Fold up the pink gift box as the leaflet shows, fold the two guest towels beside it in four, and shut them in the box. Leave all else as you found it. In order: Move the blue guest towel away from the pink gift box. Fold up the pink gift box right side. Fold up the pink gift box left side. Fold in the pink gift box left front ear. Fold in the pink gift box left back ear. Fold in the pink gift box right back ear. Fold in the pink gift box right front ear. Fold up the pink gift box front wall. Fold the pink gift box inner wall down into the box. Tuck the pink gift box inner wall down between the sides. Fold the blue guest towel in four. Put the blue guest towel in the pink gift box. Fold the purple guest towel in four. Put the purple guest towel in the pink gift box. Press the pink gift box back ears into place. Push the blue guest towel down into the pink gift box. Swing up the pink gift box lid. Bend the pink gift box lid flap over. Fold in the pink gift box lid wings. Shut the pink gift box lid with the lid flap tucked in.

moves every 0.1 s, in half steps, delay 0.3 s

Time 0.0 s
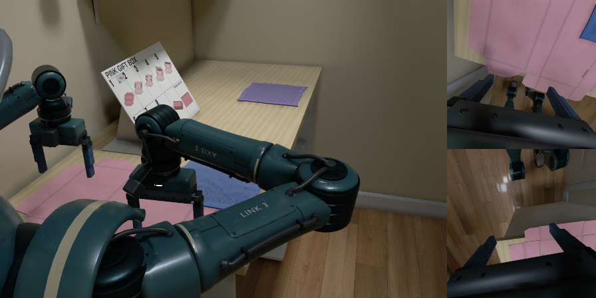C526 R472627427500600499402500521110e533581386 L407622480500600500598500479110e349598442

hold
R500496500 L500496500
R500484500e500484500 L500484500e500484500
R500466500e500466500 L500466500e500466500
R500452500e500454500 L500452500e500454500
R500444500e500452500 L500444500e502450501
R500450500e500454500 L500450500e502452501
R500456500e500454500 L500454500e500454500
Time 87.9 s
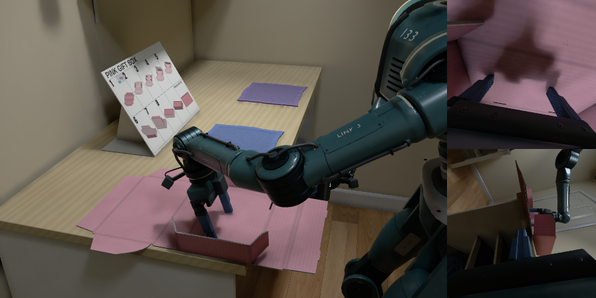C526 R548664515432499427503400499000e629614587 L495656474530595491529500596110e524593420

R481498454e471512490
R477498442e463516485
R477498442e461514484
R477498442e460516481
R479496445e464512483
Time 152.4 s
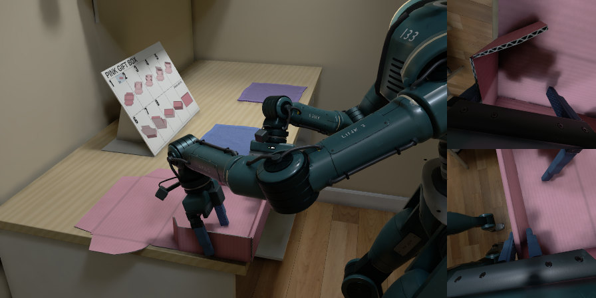C526 R525650498488591459403499526021e594627553 L493655461529595488526505596109e524590410

R502504501502500508500
R502502501502500508500
R502502501504500509492
R502502501504500509500
R501500503503500511500
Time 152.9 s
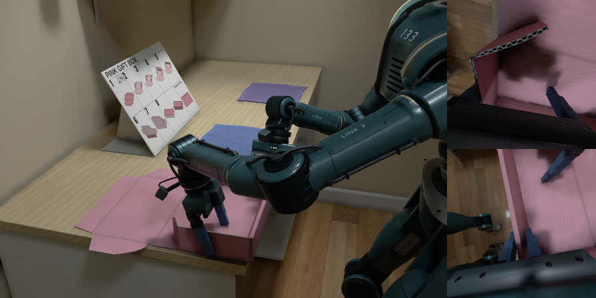C526 R525650498483590461404493526020e596627554 L493655461529595488526504596109e524590410

R501500503502500508500
R501500503501500505500
hold
hold
hold
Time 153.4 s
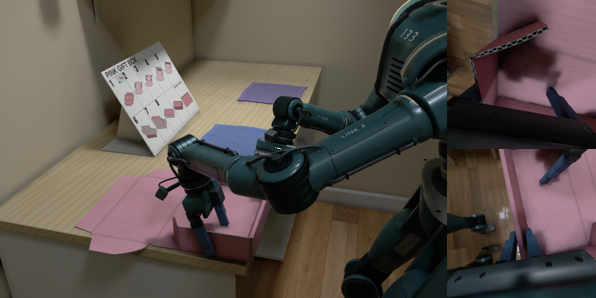C526 R526650498476589462405485526019e598628555 L493655461529595488526504596109e524590410

hold
R499504502500500496504
R496506502498498492510
R493508503497498486509e487500490
R496510502497500486500
R497512501498500487500
R498512499497500489503
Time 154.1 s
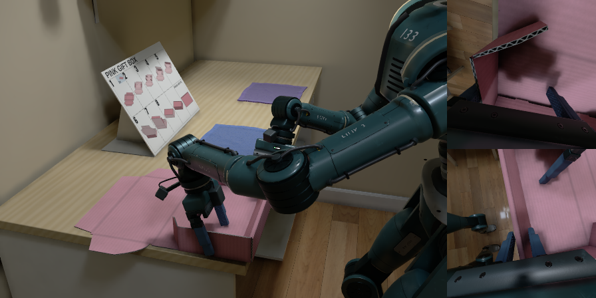C526 R525650499480590461404489525029e597627554 L493655461529595488526505596109e524590410

R500514500497500489500
R500516500497500489504
R500514500497500489500
R497514501497500489500
R498512499497500489500
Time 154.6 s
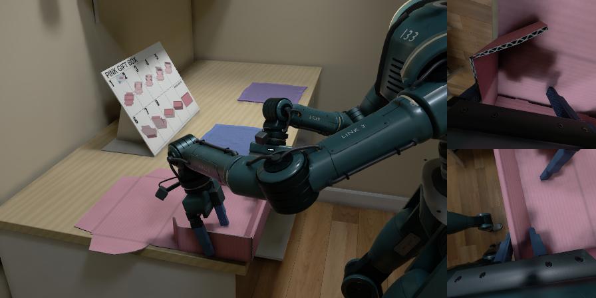C526 R525652499488591460403498526034e594627552 L493655461529595488526504596109e524590410

R500512500497500489484
R500510500
R500508500498500496480
R500506500500500500500
R501506498500498500490
